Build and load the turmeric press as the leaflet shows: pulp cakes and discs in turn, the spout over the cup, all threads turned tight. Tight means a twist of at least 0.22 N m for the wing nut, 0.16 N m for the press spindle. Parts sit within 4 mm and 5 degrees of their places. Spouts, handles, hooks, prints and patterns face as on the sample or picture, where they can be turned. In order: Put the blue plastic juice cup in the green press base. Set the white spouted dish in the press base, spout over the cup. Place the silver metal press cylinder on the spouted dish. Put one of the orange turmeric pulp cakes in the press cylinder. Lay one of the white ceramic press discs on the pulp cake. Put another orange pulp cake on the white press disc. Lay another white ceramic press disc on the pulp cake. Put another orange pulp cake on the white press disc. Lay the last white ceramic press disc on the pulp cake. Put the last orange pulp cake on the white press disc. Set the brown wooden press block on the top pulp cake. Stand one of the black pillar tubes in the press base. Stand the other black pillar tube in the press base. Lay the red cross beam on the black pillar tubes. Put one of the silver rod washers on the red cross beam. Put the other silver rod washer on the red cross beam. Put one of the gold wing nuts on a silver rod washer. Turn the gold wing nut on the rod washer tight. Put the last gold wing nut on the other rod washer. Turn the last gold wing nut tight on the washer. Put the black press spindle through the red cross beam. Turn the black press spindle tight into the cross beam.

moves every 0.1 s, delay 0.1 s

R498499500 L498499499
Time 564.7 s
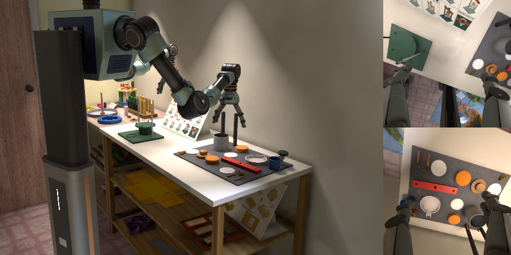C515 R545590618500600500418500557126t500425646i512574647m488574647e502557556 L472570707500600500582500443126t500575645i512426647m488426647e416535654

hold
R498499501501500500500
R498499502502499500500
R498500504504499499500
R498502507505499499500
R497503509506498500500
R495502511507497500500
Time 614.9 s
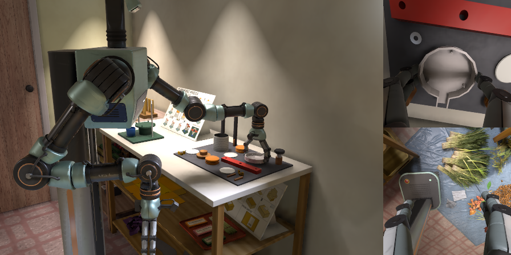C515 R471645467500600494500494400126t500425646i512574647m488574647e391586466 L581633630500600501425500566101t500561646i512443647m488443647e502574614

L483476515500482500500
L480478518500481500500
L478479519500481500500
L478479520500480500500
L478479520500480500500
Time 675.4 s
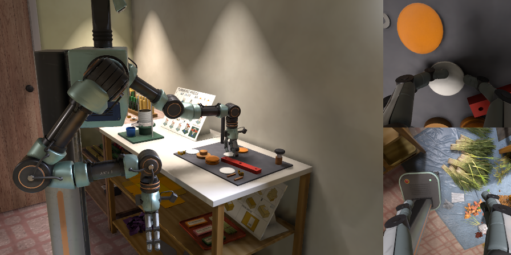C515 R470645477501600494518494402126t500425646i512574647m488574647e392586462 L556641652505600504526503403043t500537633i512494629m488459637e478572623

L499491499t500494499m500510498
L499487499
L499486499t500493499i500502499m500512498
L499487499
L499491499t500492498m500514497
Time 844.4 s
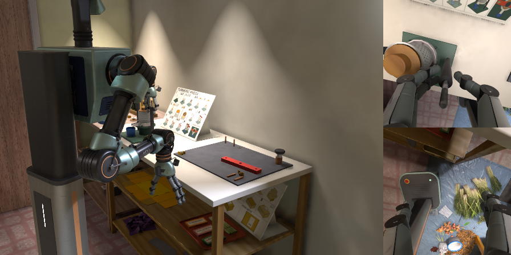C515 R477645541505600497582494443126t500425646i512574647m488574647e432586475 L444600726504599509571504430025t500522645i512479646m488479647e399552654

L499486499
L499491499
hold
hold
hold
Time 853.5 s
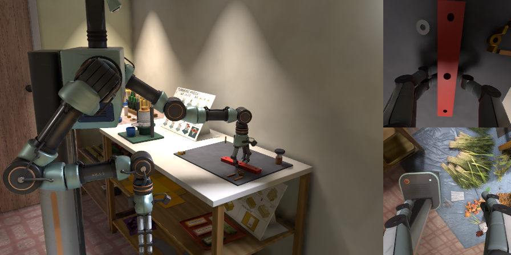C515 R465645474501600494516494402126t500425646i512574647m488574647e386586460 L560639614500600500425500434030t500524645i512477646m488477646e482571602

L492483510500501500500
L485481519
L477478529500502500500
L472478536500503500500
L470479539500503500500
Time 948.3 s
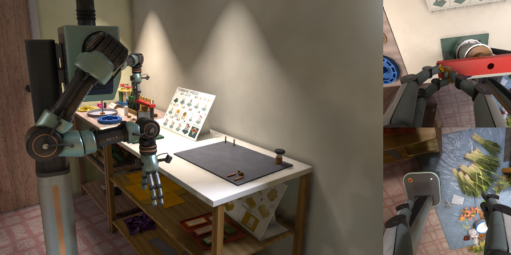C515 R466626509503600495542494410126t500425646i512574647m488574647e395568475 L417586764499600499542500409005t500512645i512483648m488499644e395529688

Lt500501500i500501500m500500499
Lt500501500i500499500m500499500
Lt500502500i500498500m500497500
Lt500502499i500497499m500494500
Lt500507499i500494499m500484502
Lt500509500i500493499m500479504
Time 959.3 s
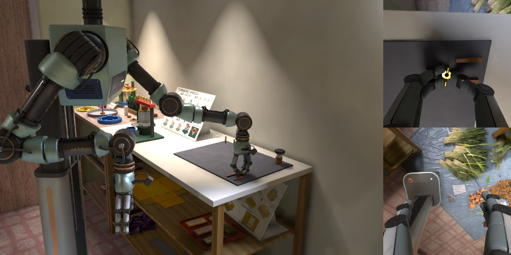C515 R452627472500600494501494400126t500425646i512574647m488574647e372568470 L557639589500600500416500445009t500515645i512489647m488489646e479564592

L497484506
L493478515500499500500
L488475528
L484474540500498500500
L483475545
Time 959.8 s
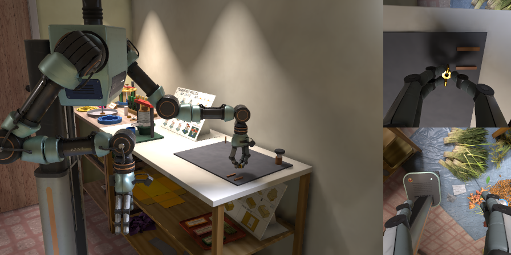C515 R452627472500600494501494400126t500425646i512574647m488574647e372568470 L554629597500600500417500444009t500515645i512489647m488489646e473569599

L484479541500499500500
L488483532
L491489520
L496493509
L498497503
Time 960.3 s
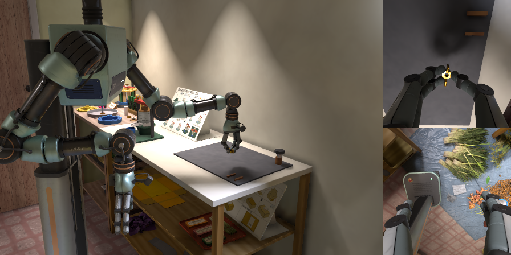C515 R452627472500600494501494400126t500425646i512574647m488574647e372568470 L548621614501600500418500443009t500515645i512489647m488489646e469571610

L499498500501499500500
hold
L499499500500500500500
B500500504
L499499500 B500500515
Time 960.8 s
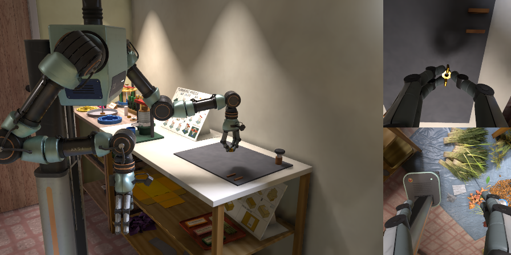C515 R452627472500600494501494400126t500425646i512574647m488574647e372568470 L548621615500600501418500443009t500515645i512489647m488489646e469571610

B500500530
B500501546
B499501558
B499501567
B499500571
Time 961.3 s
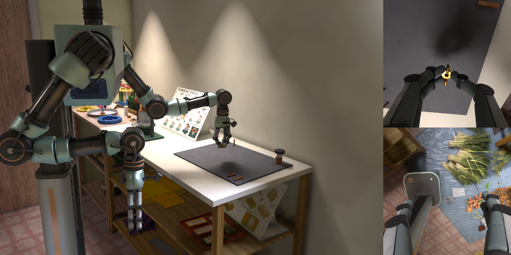C515 R461627480501600494516494401126t500425646i512574647m488574647e384568465 L534621636500600500428500431009t500515645i512489647m488489646e454571620

B500500570
B500501566
B500501557
B499500545
B499500531
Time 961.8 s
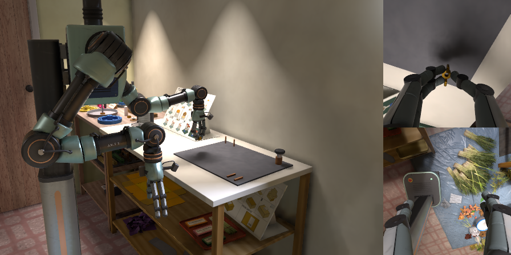C515 R473627495502600494539494408126t500425646i512574647m488574647e401568463 L507621664500600500446500416009t500515645i512489647m488489646e434571629

B500500514
hold
hold
hold
hold
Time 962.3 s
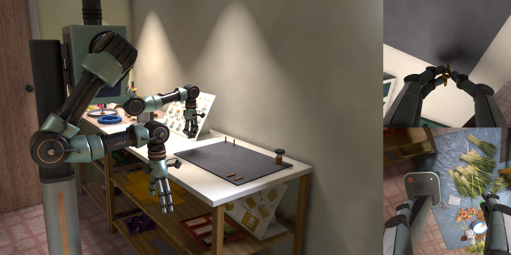C515 R475627498503600495543494410126t500425646i512574647m488574647e403568463 L502621668500600500449500414009t500515645i512489647m488489646e432571630

hold
L495496503
L491492507
L484485515500499500500
L476480522
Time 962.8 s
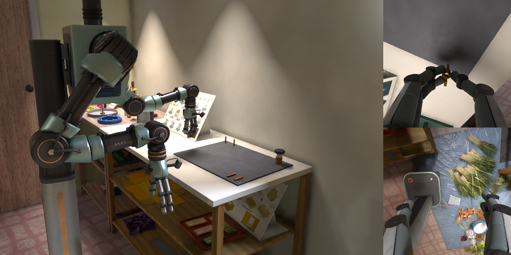C515 R474627498503600495543494410126t500425646i512574647m488574647e403568463 L500619669500600501449501414009t500515645i512489647m488489646e431571631

L470475529500499500500
L466472532500498500500
L464469534
L465469534499499500500
L465469534500498500500
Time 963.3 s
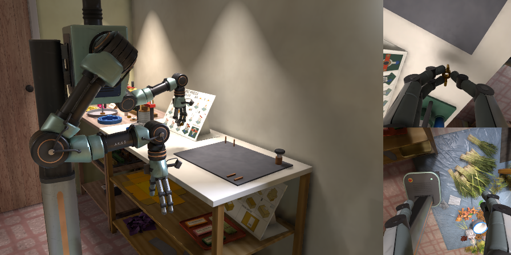C515 R474627498503600495543494410126t500425646i512574647m488574647e403568463 L485606685500600501452501412009t500515645i512489647m488489646e418568646

L465470533500498500500
L465470533
L465469533500499500500
L464469533500498500500
L465470533500498500500
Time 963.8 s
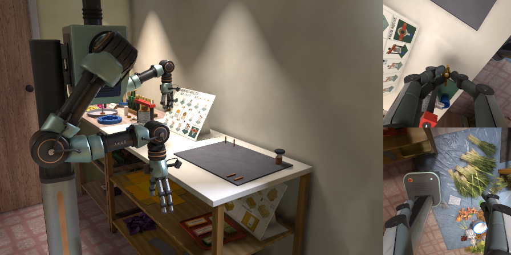C515 R474627498503600495543494410126t500425646i512574647m488574647e403568463 L466590703500600500454500411009t500515645i512489647m488489646e402555662

L464471534500498500500
L465473533
L466481531500499501500
L471490527500499501500
L483500516501499500500
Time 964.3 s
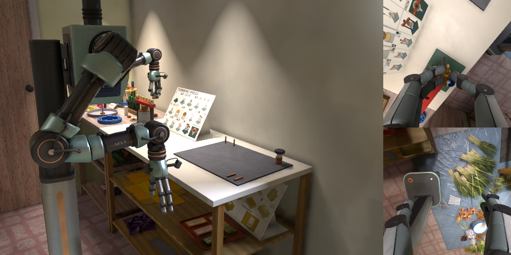C515 R474626498503600494543494410126t500425646i512574647m488574647e403568463 L446577723500600500457500410009t500515645i512489647m488489646e389538672

L493507505501499500500
L499507499
hold
L500499498
hold
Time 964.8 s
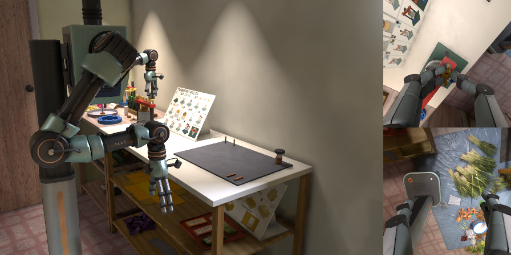C515 R474627498503600494543494410126t500425646i512574647m488574647e403568463 L443579726500600500458500409009t500515645i512489647m488489646e388538672

hold
hold
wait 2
L501498497
hold
hold
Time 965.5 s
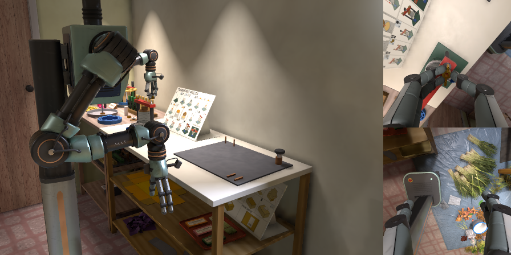C515 R474626498503600494543494410126t500425646i512574647m488574647e403568463 L443579726500600500458500409009t500515645i512489647m488489646e388538672

hold
L500500498
L500502498500500499500
L500503499
L499503499
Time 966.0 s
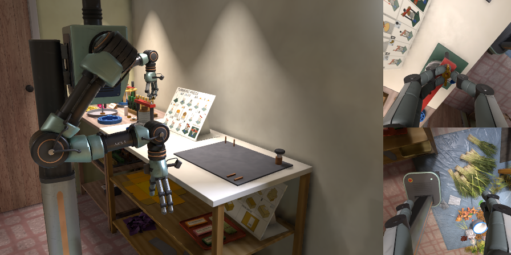C515 R474626498503600494543494410126t500425646i512574647m488574647e403568463 L444580726501600500458500409009t500515645i512489647m488489646e387539672

hold
L500500499
L499499499
hold
hold
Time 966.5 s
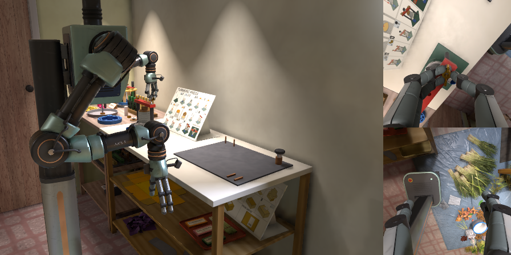C515 R474626498503600494543494410126t500425646i512574647m488574647e403568463 L443581726501600500458500409009t500515645i512489647m488489646e387539672

L499498498
L500499497
hold
L501499498
L501498499
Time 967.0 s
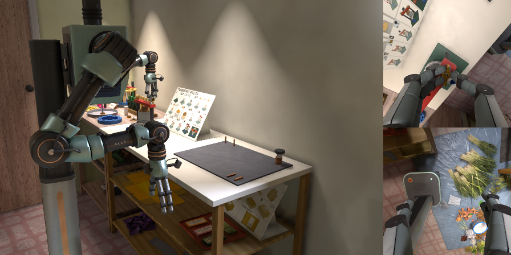C515 R474626498503600494543494410126t500425646i512574647m488574647e403568463 L443581726501600500458500409009t500515645i512489647m488489646e387539672

hold
L500499500
L499499500
L499499499
L499499498
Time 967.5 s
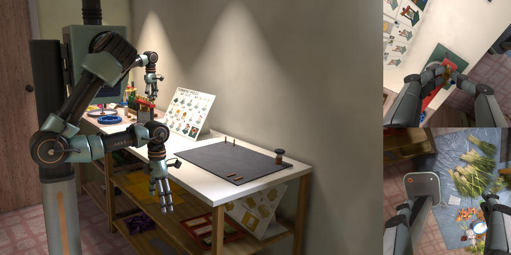C515 R474627498503600494543494410126t500425646i512574647m488574647e403568463 L444581726501600500458500409009t500515645i512489647m488489646e388539672

L500500498
hold
hold
hold
L500501498
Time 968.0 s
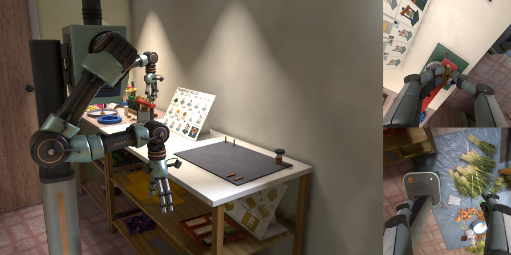C515 R474626498503600494543494410126t500425646i512574647m488574647e403568463 L444582726501600500458500409009t500515645i512489647m488489646e387539672

L500504498
L500506498
L500505499
L500503499
hold
